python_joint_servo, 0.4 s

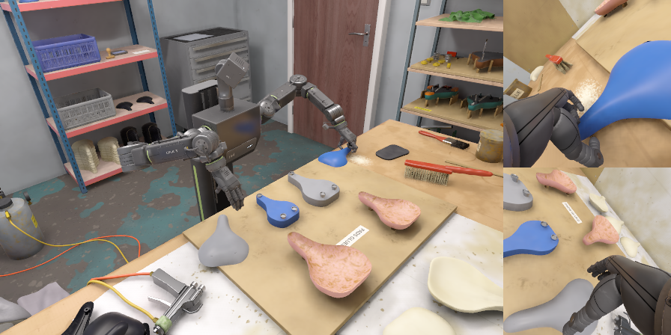R joints 159 76 -137 112 100 -81 24, 433 -357 180, -20 -3 -98, 97 13 -20, 81, tips 13 -10 103, 18 89 104, 3 90 105, -11 90 102, -24 88 86. L joints 41 103 -52 121 77 -41 29, 428 422 15, 2 -2 -100, -100 3 -2, 32, tips 13 -9 91, 13 -70 91, 5 -37 63, -8 -34 56, -18 -33 50. Torso joints 594. Base. Camera 1139 -937 831, -61 60 -51, 72 69 -6
right.servo_j([2.781, 1.328, -2.392, 1.954, 1.752, -1.418, 0.420])
right.gripper.move(0.081)
right.move_thumb(0.013, -0.010, 0.103)
right.move_index(0.018, 0.089, 0.104)
right.move_middle(0.003, 0.090, 0.105)
right.move_ring(-0.011, 0.090, 0.102)
right.move_little(-0.024, 0.088, 0.086)
left.servo_j([0.707, 1.803, -0.901, 2.110, 1.337, -0.708, 0.505])
left.gripper.move(0.032)
left.move_thumb(0.013, -0.009, 0.091)
left.move_index(0.013, -0.070, 0.091)
left.move_middle(0.005, -0.037, 0.063)
left.move_ring(-0.008, -0.034, 0.056)
left.move_little(-0.018, -0.033, 0.050)
torso.move(0.594)
base.move(0.000, 0.000, 0.000)

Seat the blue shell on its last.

left.servo_j([0.701, 1.798, -0.907, 2.111, 1.314, -0.703, 0.518])
left.move_ring(-0.008, -0.034, 0.055)
